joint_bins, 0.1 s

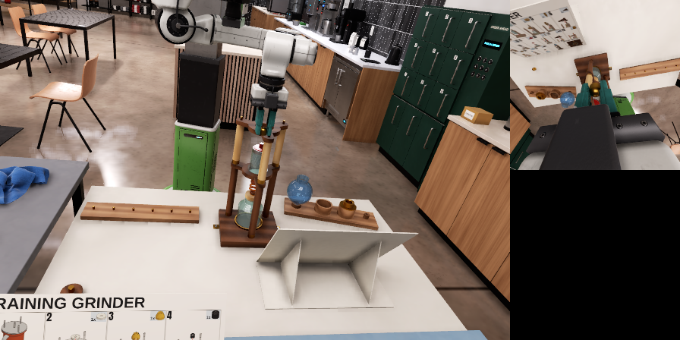R joints -116 86 86 115 -88 -95 -12, 531 331 468, 0 0 -100, 23 -97 0, 21. Torso joints 608. Base. Camera 1447 353 818, -88 -3 -47, -11 98 15

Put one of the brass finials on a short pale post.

119 129 127 131 126 127 135 1 127 128 128 128
